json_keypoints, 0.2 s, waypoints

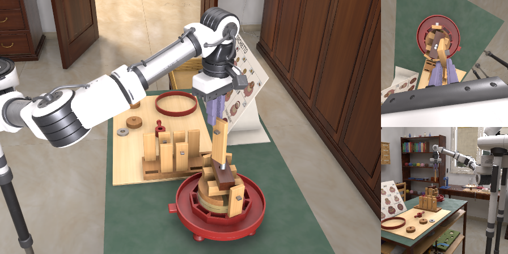R 787 -109 346, 1 0 -100, -76 -65 0, 11. Base. Camera 679 -900 858, 5 83 -56, 100 -5 2
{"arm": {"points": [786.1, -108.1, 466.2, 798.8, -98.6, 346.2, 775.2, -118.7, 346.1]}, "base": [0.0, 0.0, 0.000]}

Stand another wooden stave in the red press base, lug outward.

{"arm": {"points": [785.6, -137.7, 471.2, 791.7, -129.4, 351.2, 781.3, -146.5, 351.2]}, "base": [0.0, 0.1, 0.000]}
